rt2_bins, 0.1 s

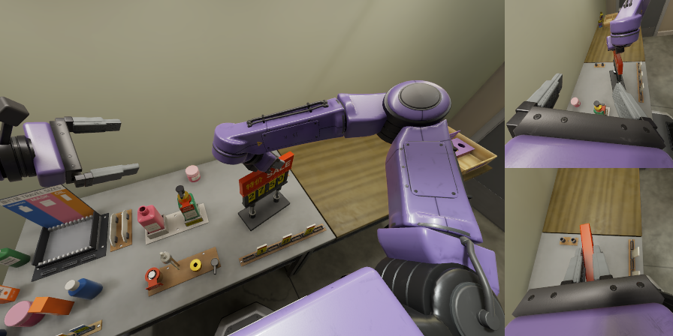R 467 -245 1111, 16 -67 -72, -97 -24 1, 19. L 485 106 1280, 33 -84 -43, -90 -14 -41, 94. Base. Camera 121 -28 1556, 60 -24 -76, -37 -93 0

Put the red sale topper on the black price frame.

0 128 128 128 128 128 128 255 128 128 128 128 128 128 0 128 128 128
